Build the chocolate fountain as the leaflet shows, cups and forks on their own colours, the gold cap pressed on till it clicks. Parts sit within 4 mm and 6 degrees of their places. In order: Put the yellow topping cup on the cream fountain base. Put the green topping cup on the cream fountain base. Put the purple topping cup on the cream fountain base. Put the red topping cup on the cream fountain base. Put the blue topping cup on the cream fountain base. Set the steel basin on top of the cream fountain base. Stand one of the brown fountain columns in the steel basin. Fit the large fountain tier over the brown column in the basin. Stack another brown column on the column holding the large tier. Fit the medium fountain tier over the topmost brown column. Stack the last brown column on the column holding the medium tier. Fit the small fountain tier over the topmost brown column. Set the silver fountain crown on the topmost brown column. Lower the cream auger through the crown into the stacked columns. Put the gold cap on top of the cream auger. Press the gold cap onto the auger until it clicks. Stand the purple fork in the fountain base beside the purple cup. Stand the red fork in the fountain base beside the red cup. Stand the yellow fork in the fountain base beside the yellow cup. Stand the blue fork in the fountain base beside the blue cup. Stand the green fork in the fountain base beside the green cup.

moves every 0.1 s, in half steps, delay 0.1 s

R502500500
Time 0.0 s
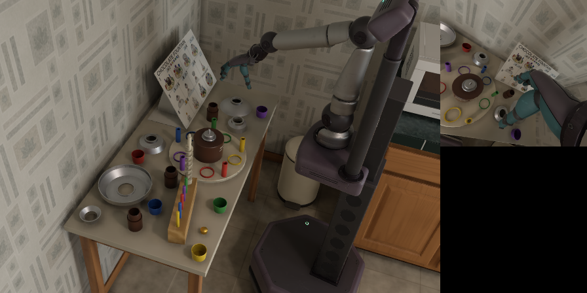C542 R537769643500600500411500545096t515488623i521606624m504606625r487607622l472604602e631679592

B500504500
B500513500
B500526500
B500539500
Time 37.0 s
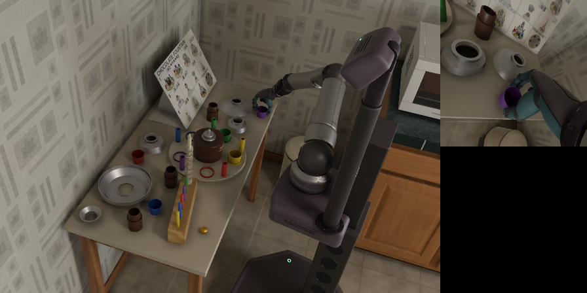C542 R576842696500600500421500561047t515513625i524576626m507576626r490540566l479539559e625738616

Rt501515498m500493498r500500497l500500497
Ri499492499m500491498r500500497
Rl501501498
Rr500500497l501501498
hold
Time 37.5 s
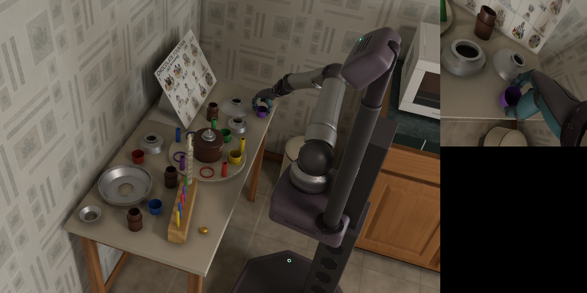C542 R576842696500600500421500561044t515516624i524576625m506575625r491540561l479540555e625738616

Rr500500497l500500498
R498486498
R497466495t501515498r499501497l500500498
R483450481
R458444458
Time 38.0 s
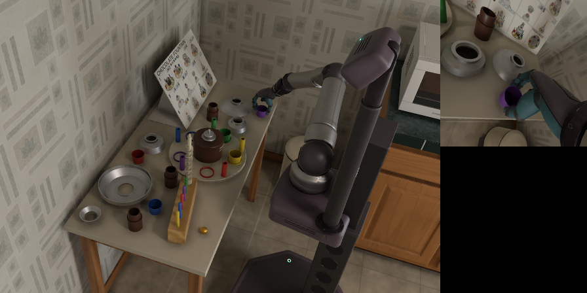C542 R575841696500600500421500561044t515516624i524576625m506575625r490540558l479540553e625737615

R432448436m500492498r500501499l500501499
R414450421
R407452415
R405452413r500502499
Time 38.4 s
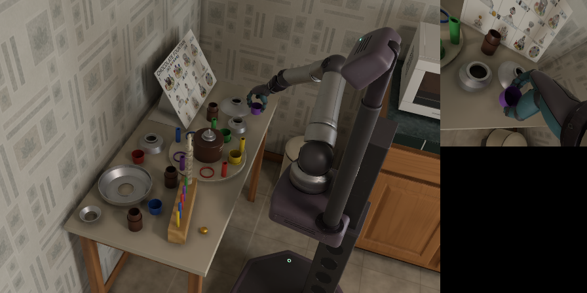C542 R564831685500600500421500561044t515516624i524575625m506575625r490542556l478541551e619722610

R405454413
R405454411
R405454411498500500500
R403452411
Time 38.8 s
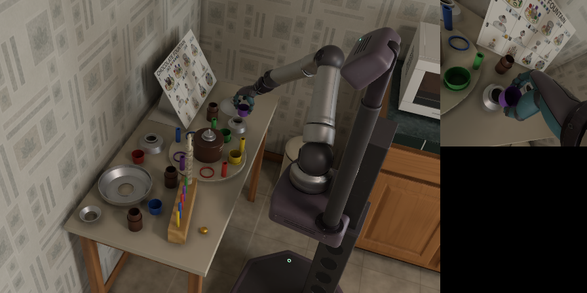C542 R547823670500600500421500561044t515516624i524575625m506575625r490543556l478542551e609710603

R405452411
R405452413
R405454413
R405452413
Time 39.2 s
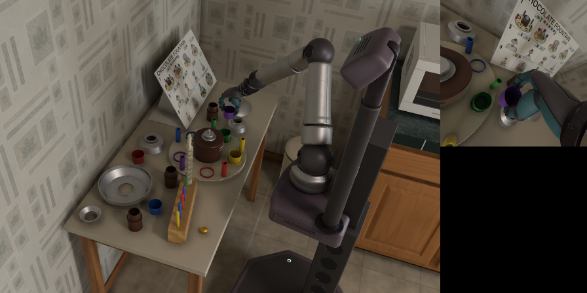C542 R533816657500600500421500561044t515516624i524575625m506575625r490543556l478542551e599702596

R405452411
R405452411
R405454411
R405454413
